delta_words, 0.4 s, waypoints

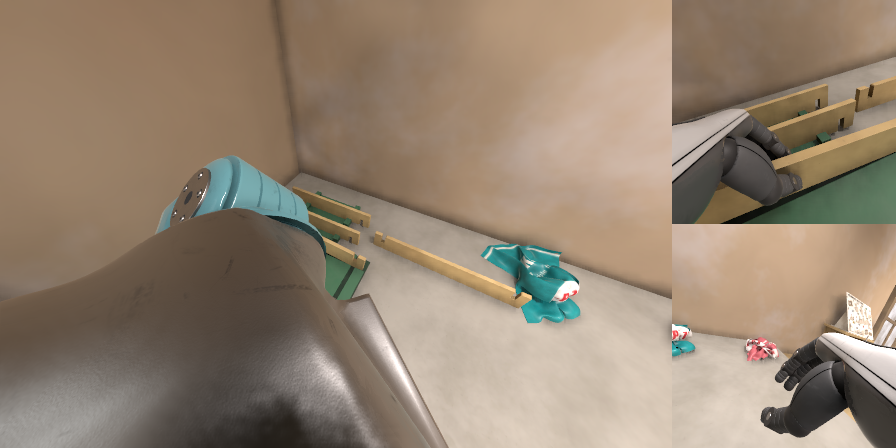R 505 452 -174, 22 83 51, 89 -39 25, 34, tips 15 22 124, 21 71 125, 4 71 125. L -109 559 477, 45 86 -24, -48 1 -88, 6, tips 15 -33 124, 21 -54 125, 5 -54 125. Base. Head 69 48. Camera 607, 0 74 67, 100 0 0

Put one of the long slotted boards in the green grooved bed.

R right 0 open 1t500500500i500500500m500500500 L left 3 down 13 away 1 tipnear 1 tipright 2 close 6t502475490i499516493m500509495 B500500500
